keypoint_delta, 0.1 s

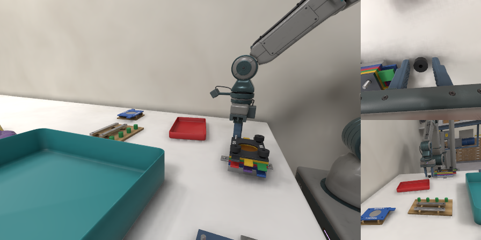R 192 213 529, 1 100 -1, 41 1 91, 39. Base. Camera 231, 1 28 96, 100 -2 0

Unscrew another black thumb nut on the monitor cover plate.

R500493500495500502505500497 B500500500
